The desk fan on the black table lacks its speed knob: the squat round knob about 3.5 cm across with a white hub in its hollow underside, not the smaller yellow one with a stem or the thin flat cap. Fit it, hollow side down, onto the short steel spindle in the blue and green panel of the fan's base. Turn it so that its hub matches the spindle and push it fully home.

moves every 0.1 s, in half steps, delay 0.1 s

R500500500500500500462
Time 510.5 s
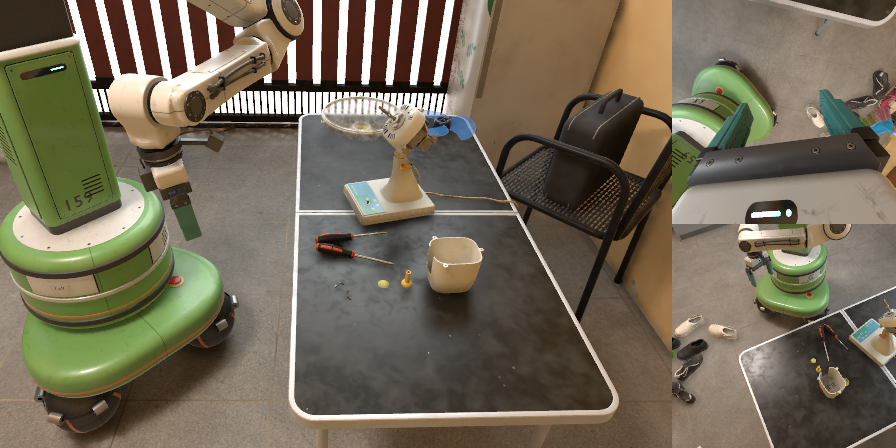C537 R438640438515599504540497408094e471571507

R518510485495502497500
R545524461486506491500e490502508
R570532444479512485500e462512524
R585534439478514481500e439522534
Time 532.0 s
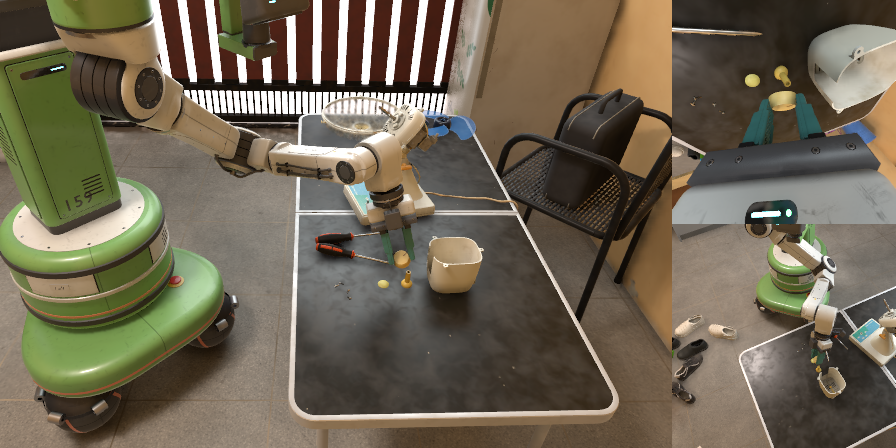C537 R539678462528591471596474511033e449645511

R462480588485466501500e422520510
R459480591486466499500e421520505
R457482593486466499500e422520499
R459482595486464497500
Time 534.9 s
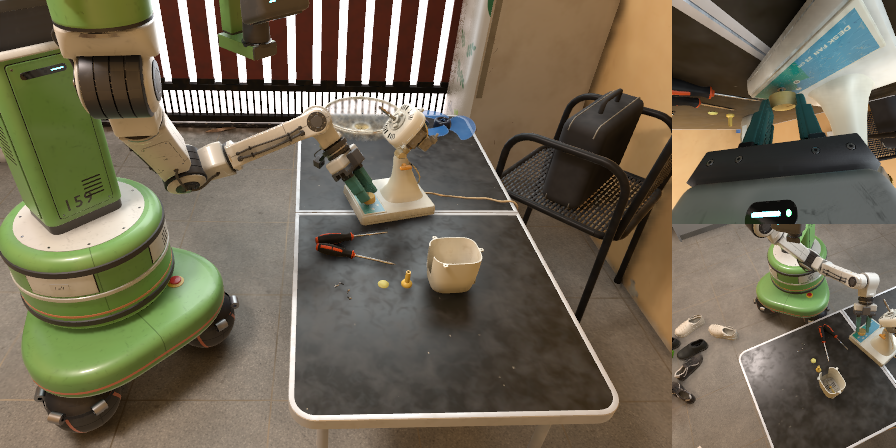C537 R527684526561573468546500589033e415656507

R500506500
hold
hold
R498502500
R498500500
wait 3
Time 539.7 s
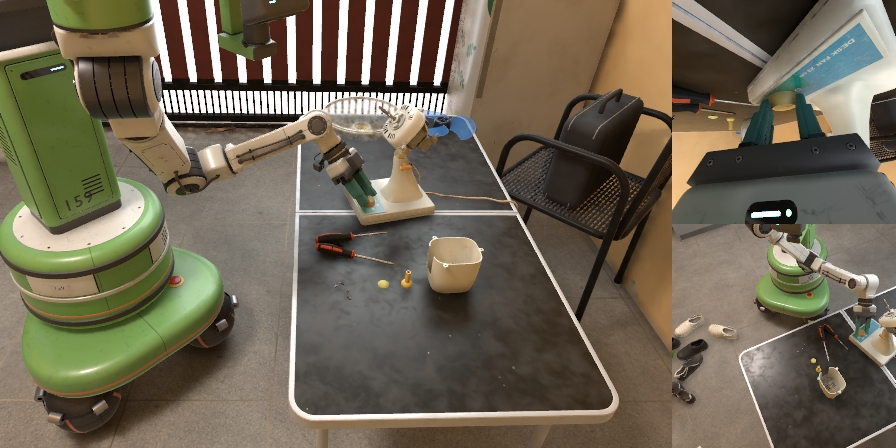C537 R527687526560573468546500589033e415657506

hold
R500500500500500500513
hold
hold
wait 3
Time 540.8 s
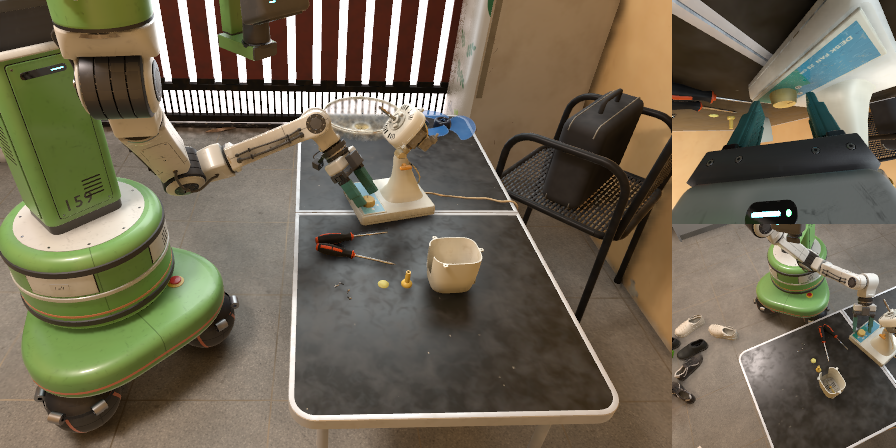C537 R525684526560573469546500589060e414656507

R451456508
R443460506e465506490
R439466505e466508486
R442474504e467506484
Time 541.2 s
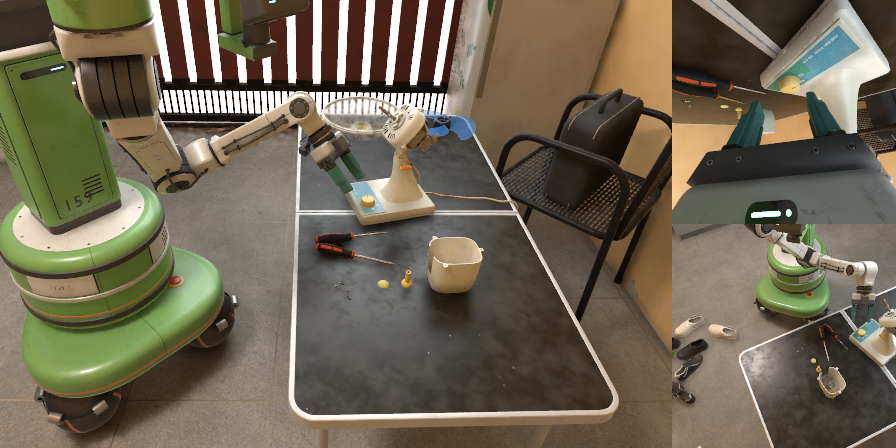C537 R516675528560573469546500589060e408656507

R452482504e472504488
R475492501
hold
R500500500
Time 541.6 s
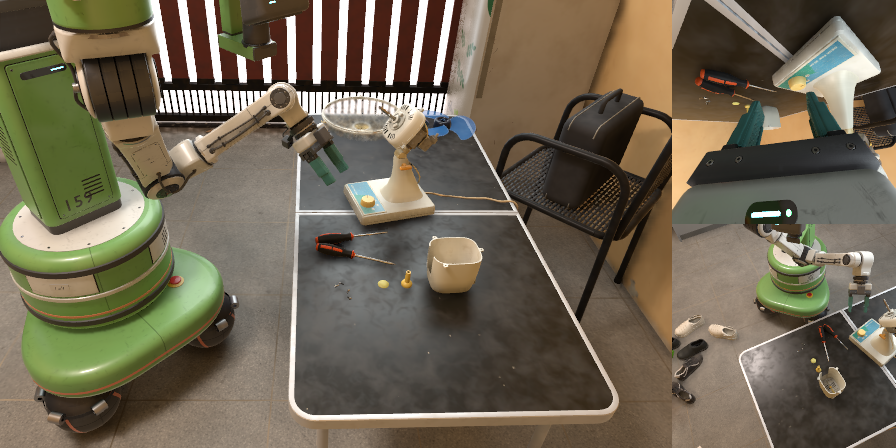C537 R506671529560573469546500589060e402658504

hold
hold
hold
hold
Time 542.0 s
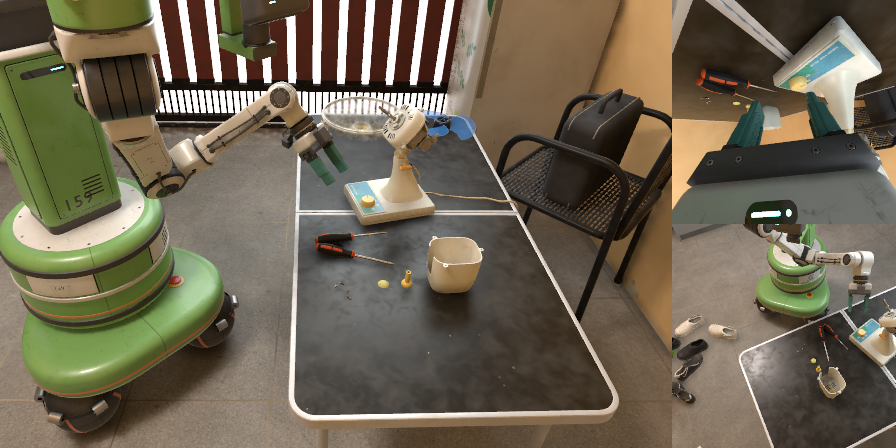C537 R506671529560573468546500589060e402657504

hold
hold
hold
hold
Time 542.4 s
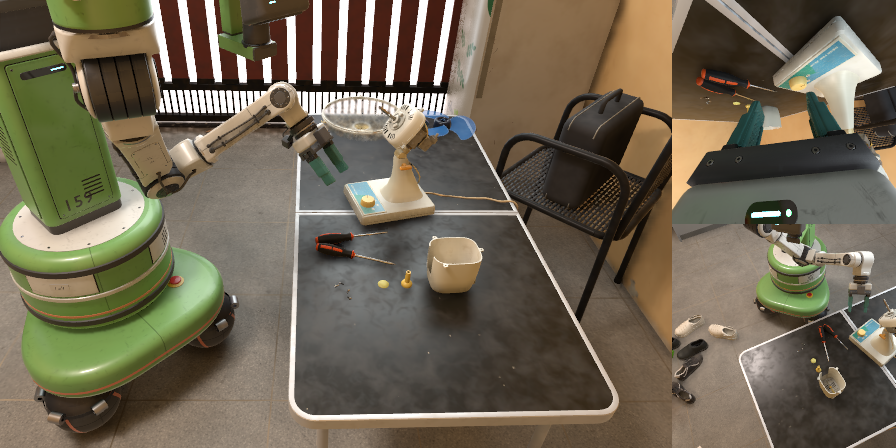C537 R506671529560573468546500589060e402657504

hold
hold
hold
hold
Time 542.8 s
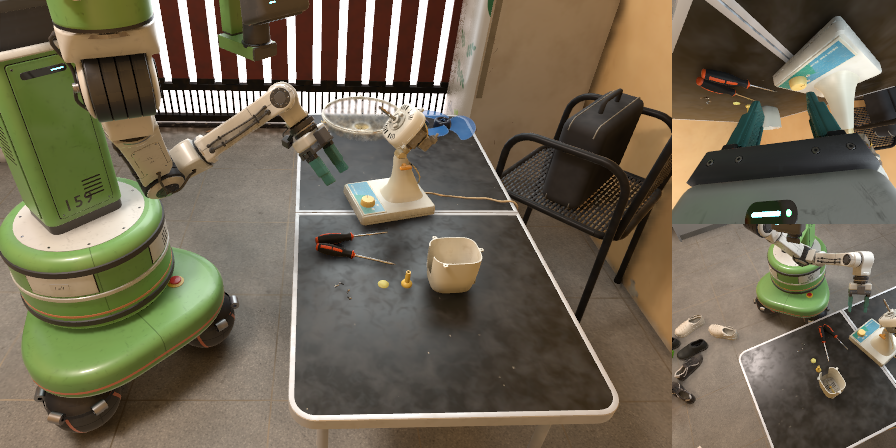C537 R506671529560573468546500589060e402657504

done
